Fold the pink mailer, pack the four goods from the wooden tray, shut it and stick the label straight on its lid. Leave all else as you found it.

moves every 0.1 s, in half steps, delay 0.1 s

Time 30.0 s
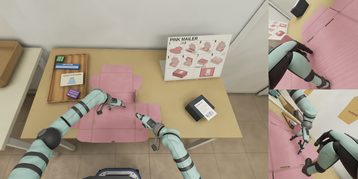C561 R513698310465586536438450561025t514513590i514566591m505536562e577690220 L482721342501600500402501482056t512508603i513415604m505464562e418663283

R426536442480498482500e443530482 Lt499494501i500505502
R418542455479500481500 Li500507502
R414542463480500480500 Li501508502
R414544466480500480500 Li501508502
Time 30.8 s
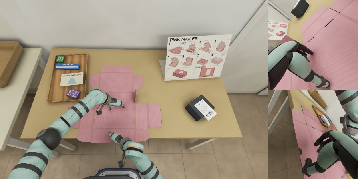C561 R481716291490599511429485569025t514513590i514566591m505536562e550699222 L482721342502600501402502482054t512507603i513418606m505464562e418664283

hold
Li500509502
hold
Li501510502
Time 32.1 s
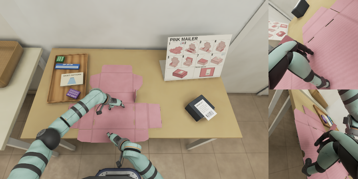C561 R481719292484598515430478568025t514513590i514566591m505536562e555698218 L482721342502600501402502482054t513508603i513419606m505464562e418664282

R504522499517500517500 Li500509501
R503518500515500514500 Li500510501
R501516504514500512500
R500510520509500509500 Lt500495500
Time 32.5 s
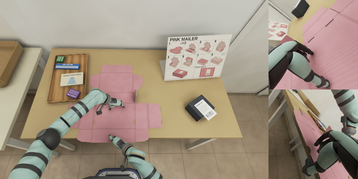C561 R481725292473592528434461564025t514513590i514566591m505536562e560697213 L482721342502600501402502482053t512508603i513420606m505464562e417664282

R499500533501500502500
R497484527490500493500 Li501510501
R496470515483500483500
R498460514480500480500
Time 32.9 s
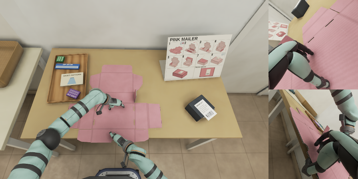C561 R481724297474593525434464565025t514513591i514566591m505536562e558698220 L482721342502600501402503482053t513508603i513420606m505464562e417664282

R498454521483500483500t499500500
R498452531489500488500t498501499 Lt501495501
R496452540
R498458548499498498500 Lt502495501
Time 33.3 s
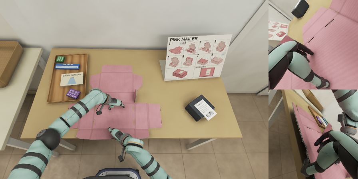C561 R481715301484597516431478568027t516511591i514566591m505536562e554697231 L482721342502600501402503482053t512508603i513421606m505464562e417664282

R499466553501494502500t497503499
R498476558502488503500t497503499 Lt503495500
R497486561502484503500 Li502509501
R497500561502482503500t497503499 Lt504495500
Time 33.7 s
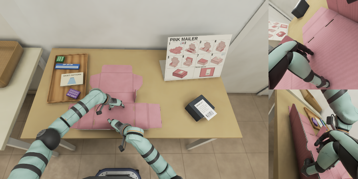C561 R480709312482597516427476564026t515512591i514566591m505536562e555693244 L482721342502600501402503482053t513508603i513420606m505464562e417664282

R498512558502482503500e503478549 Lt505495501
R499524553502482503500t496503498
R498530546504484505500t496502499 Lt503495501
R499520530504490502500t496501499
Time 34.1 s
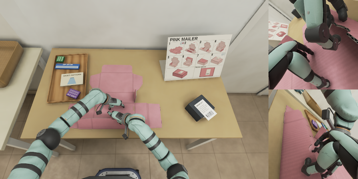C561 R480712324477596514420473553024t514514590i514566591m505536562e556689253 L482721342502600501402503482053t514508603i514421606m505464562e417664282

R500508510503498500500 Li500509501
R501490487506506508500t493501500
R501472464512514516500t493501500
R506470447514520519500t495500500
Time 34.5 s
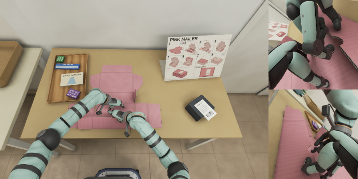C561 R480711323473595518422468553024t513514590i514566591m505536562e557691247 L482721342503600501402503482052t513507603i514421606m505464562e417664282

R508478435515520521500 Lt504496500i500508501
R505492432515520521500t500499500
R505498435516518518500t500499500
R503482449510510510500t502499501e484514416 Lt506496501
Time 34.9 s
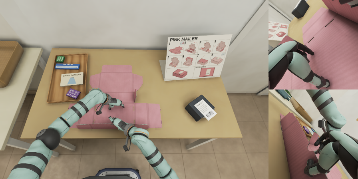C561 R481707309464587534436450559024t510514590i514566591m505536562e555698223 L482721342503600501402503482052t513507603i514421606m505464562e417664282

R500466466t503499501 Lt505496501i499508501
R500476483
Lt504495500
R500498500
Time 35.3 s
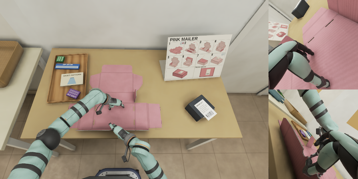C561 R481702303462585537439447559025t513513590i514566591m505536562e553699218 L482721342503600501402503483052t513507603i513422606m505464562e417664282

hold
Lt506496501
hold
Lt505496501
Lt504495501
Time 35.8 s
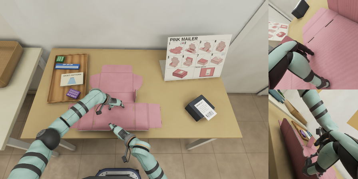C561 R481702303462585537439447559025t513513590i514566591m505536562e554699218 L482721342503600501402503483052t513508603i513422606m505464562e417664282

hold
hold
Lt504496500
Lt504495500
Lt504496500
Lt505496501
hold
hold
Lt504495501
Lt504495500
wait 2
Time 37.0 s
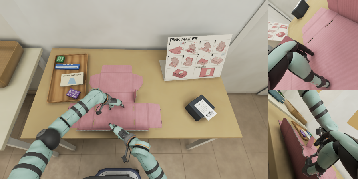C561 R481702303462585537439447559025t513513590i514566591m505536562e554699218 L482721342503600501402503483052t513507603i513422606m505464562e417664282

Lt505496501
hold
hold
Lt504495501
Li499508501
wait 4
Li500507500
hold
hold
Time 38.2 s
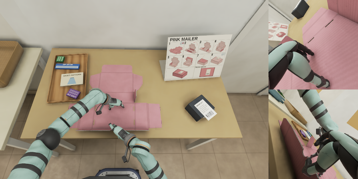C561 R481702303462585537439447559025t513513590i514566591m505536562e554699218 L482721342503600501402503483052t513507603i513422606m505464562e417664282

Li499507501
hold
hold
Li500508501
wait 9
R538494502490510493500 Li499507501
R577490504481520484500
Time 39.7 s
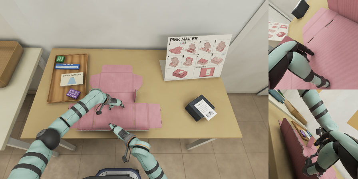C561 R485702303465587536440450563025t513513590i514566591m505536562e554699217 L482721342503600501402503483052t513507603i513422607m505464562e417664282

R592490505477524482500
R592492505477526482500 Lt504496500
R588498506480524482500 Li499506500
R582508508481520484500e516496506
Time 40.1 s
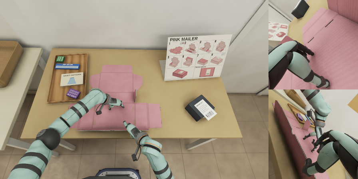C561 R505701303482595525448469579025t513513590i514566591m505536562e558698217 L482721342503600501402503483052t512507603i513422607m505464562e417664282

R567522511487512489500e519494496 Lt505496500i500505500
R554536513e527492486
R547546513e529492482 Lt505496501i499506501
R539544516e529492489 Li499507501
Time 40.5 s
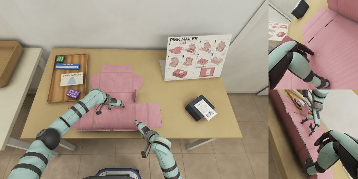C561 R518709305488597521451476584025t513513590i514566591m505536562e564696215 L482721342503600501402503483052t513507603i513421606m505464562e417664282

R519518530500492500500e530488525
R504492546500480500500e532484558 Lt504496501
R492480550500472500500 Lt504496500
R481480546500468500500 Li500507501
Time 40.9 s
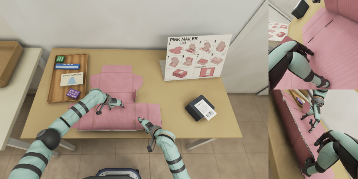C561 R520710313485597519440476576026t513513591i514566591m505536562e571693225 L482721342503600501402503483052t513507603i513422606m505464562e417664282

R473484541500464500500
R464488539500464500500 Lt505496501
R455494533500466500500
R450500526500466500500
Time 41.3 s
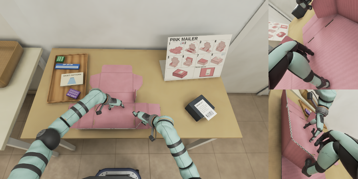C561 R512708321481597514422476558026t513513591i514566591m505536562e573687241 L482721342503600501402503483052t513508603i513422607m505464562e417664282

R444504515500464500500e474492553 Lt504495500
R441508503500464500500 Li499505500
R440512492500464500500 Lt504495501
R444514481500466500500 Lt505495501
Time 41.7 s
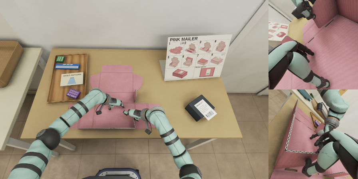C561 R500710322478597509409476534026t513513591i514566591m505536562e567686252 L482721342503600501402503483052t513508603i513422606m505464562e417664282

R451516469498468501500
R456516460498472501500 Lt504494501
R464516454500480500500t501501500
R472518454500490500500 Lt504495501i500507501
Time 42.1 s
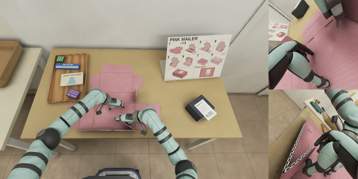C561 R490713314476597504404476514025t513513591i514566591m505536563e564686253 L482721342503600501402503483052t513507603i513422606m505464562e417664282

R485512472 Li499507501
R499502496
R515488528500506500500 Lt504496500i500508501
R531478554500512500500e504486519
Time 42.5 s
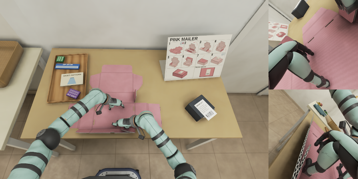C561 R490714313476597504404476515025t513514590i514566591m505536563e564687252 L482721342503600501402503483052t513507603i513422606m505464562e417664282

R542476551500522500500
R547478538500530500500 Lt505496501i499508501
R550480528500534500500t500499500
R552478521500534500500 Lt504496501
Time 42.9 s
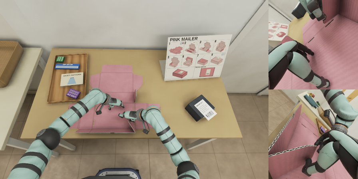C561 R500709322477597508409476534025t513514591i514566591m505536563e568685252 L482721342503600501402503483052t513508603i513422607m505464562e417664282

R545464512500528500500 Li499507500
R540450504500520500500 Lt504495500i499506500
R547444503500514500500e533486494
R558448505500508500500
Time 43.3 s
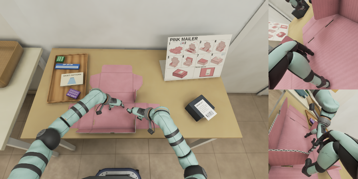C561 R510700324479597512416475549025t513513590i514566591m505536563e575683249 L482721342503600501402503483052t513508603i513422606m505464562e417664282

R575468512 Lt505495501
R587490518499502498500
R588518520498508497500
R581542520495516494500e512502476 Lt504495501i500507501
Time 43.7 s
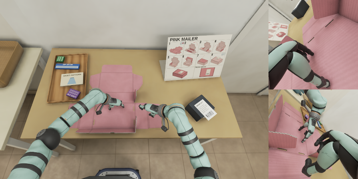C561 R529697327480597512418477552025t513513590i514566591m505536563e584678247 L482721342503600501402503483052t513507603i512423606m505464562e417664282

R573556519494520492500 Lt503495501i500507501
R567566518494520492500
R566570519494520492500 Lt503495500
R562564517496520491500
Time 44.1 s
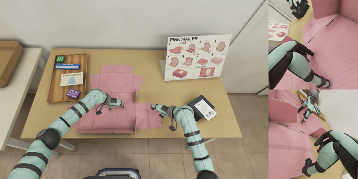C561 R545712331487599510426483565025t513513590i514566591m505536563e584680243 L482721342503600501402503483052t513507603i512423606m505464562e417664282

R537538510498514494500 Lt504495501i501507501
Lt505495501
R500500500
Lt504495501i501506501
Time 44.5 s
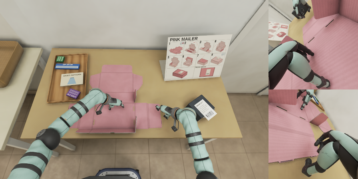C561 R550717332490599510430486570025t513513590i514566591m505536563e583680242 L482721342503600501402503482052t513507603i513423607m505464562e417664282

hold
Lt503495500
Li501505500
hold
R498498501 Lt505496500i501504500
hold
Li500505501
Li500506501
Lt504496501
hold
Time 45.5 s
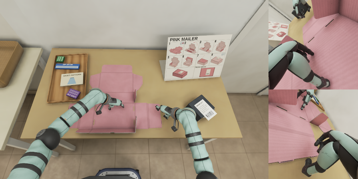C561 R550717332490599510430486570025t513513590i514566591m505536563e583680242 L482721342503600501402503482052t513507603i513423606m505464562e417664282

hold
Lt504496501i501506501
R497498500
hold
Lt503496500
Lt503495500
Lt503496500i500505500
Lt505496501
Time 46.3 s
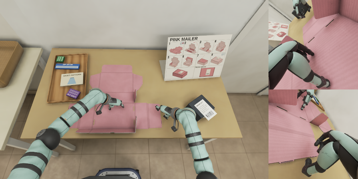C561 R550716332490599510430486570025t513513590i514566591m505536563e583680242 L482721342503600501402503482052t513507603i513423607m505464562e417664282

Li501505501
Lt504496501i501505501
hold
hold
Lt503495500i501504500
hold
hold
Lt504495501
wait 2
Lt503495501i500506501
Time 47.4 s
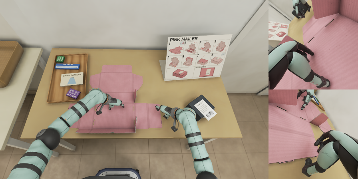C561 R550717332490599510430486570025t513513590i514566591m505536563e583680242 L482721342503600501402503482052t513507603i513423606m505464562e417664282

hold
Li500506501
Li501507501
hold
hold
hold
Lt503495500
hold
hold
Lt505495501
Lt504495501
hold
Lt503495501
Li501506501
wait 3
